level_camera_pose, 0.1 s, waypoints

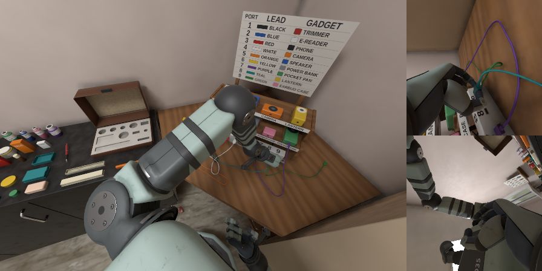R 108 453 62, 7 -99 10, -88 -2 48, 14, tips 15 21 91, 14 58 92, 6 36 62, -9 34 55. L 316 601 347, 27 83 49, -87 0 49, 6, tips 15 -25 91, 15 -50 92, 5 -38 52, -8 -36 47. Base. Head 40 49. Camera 1464, 0 76 65, 100 0 0
R527613266507401510412498548014t500500500i500500500m500500500r500500500 L579650337527583549413500549006t500500500i500500500m500500500r500500500 B500500500 E500500

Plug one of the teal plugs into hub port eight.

R527613266507401510412498548015t501499500i500499500r500500499 L579652339528583548413500549000t501492497i501508496r500500501
